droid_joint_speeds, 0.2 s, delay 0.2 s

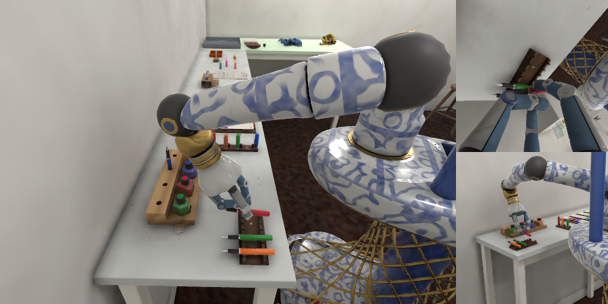R joints -84 71 -67 85 62 98 160, 317 346 64, -46 -15 -87, -78 -40 48, 15, tips 0 20 121, 12 6 146, -12 6 146. Torso joints 528. Base. Camera 193 695 471, 35 -75 -56, -90 -43 2

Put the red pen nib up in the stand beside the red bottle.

[-0.10, -0.25, -0.43, 0.04, -0.10, 0.08, -0.01, 1.00, 0.000, 0.000, 0.000, 0.000, 0.000, 0.000, 0.000, 0.000, 0.000, 0.004, 0.000, 0.000, 0.00]
